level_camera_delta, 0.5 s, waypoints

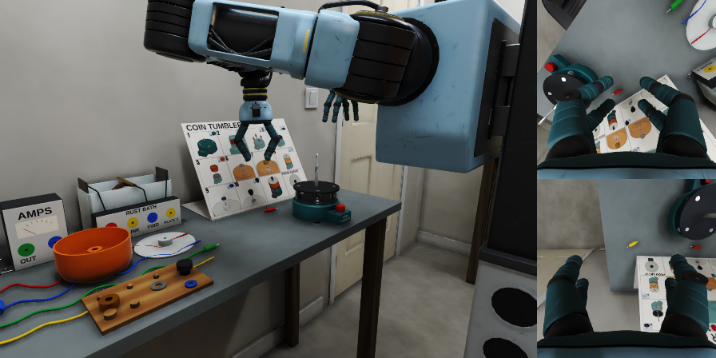R 244 49 1080, 0 100 0, -72 0 -69, 112, tips 19 -66 131, 19 66 131, -19 66 131, -19 -66 131. L -29 127 795, 3 100 1, -100 3 -5, 33, tips 18 25 131, 19 -25 131, -19 -25 131, -19 25 131. Base. Camera 321, 0 23 97, 100 1 0

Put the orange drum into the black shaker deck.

R499500500500500500500 L385536417499466501499t500500500i500500500m500500500r500500500 B500500500
